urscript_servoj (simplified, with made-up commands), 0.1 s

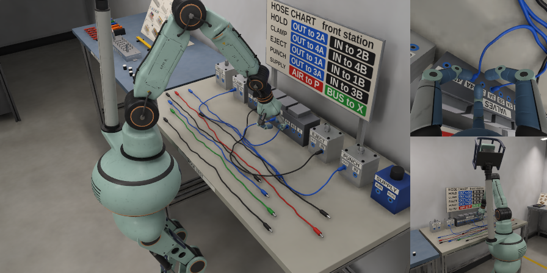R joints 19 20 120 31 17 -142, 470 -133 77, 35 0 -94, -9 100 -3, 25, tips 0 -21 133, 18 10 133, -18 10 133. Torso joints 291. Base. Camera -403 -1275 1004, 36 75 -56, 88 -48 -7
servoj([0.3263, 0.3429, 2.0919, 0.5475, 0.2911, -2.4848])
rq_move(210)
set_thumb([0.000, -0.021, 0.133])
set_index([0.018, 0.010, 0.133])
set_middle([-0.018, 0.010, 0.133])
set_torso([0.291])
set_base([0.000, 0.000, 0.0000])

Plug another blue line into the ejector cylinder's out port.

servoj([0.3325, 0.3249, 2.0938, 0.3344, 0.2979, -2.1359])
rq_move(212)
set_thumb([0.000, -0.020, 0.133])
set_index([0.017, 0.010, 0.132])
